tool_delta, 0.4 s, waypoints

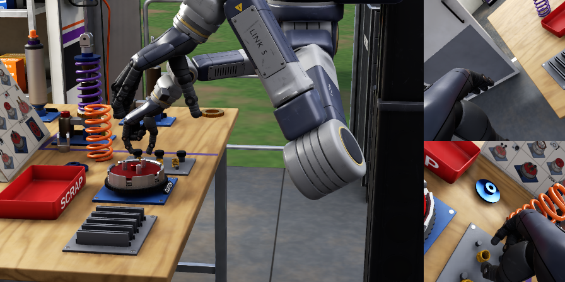R -192 551 1760, 0 100 0, -99 0 14, 18, tips 15 24 124, 15 70 125, 6 44 74, -10 40 66, -22 39 59. L -86 275 1088, 0 100 0, 99 0 -15, 96, tips 15 12 123, 21 -106 124, 4 -106 125, -13 -107 122, -28 -104 102. Base. Camera 603, 0 29 96, 100 1 0

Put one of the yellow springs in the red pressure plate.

R499500524500500500501t500500500i500500500m500500500r500500500l500500500 L500500500500500500500 B500500500
